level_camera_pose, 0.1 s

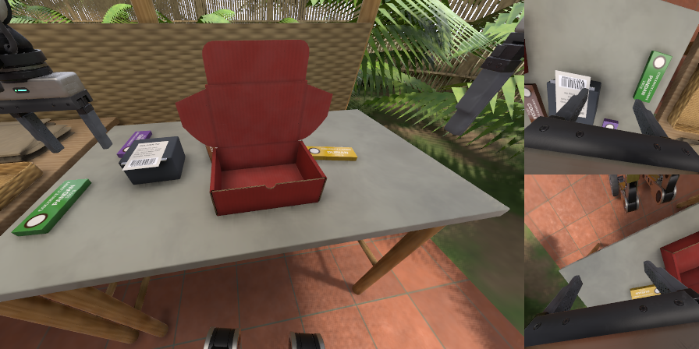R 318 102 214, 0 100 0, -100 0 5, 110. L -364 184 303, 0 100 0, -99 0 -16, 80. Base. Head 3 41. Camera 1105, 0 66 75, 100 0 0
R580525303500600500400500505110 L409546326500600500401500484080 B500500500 E500500

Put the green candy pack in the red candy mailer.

L404549323500600500401500485080
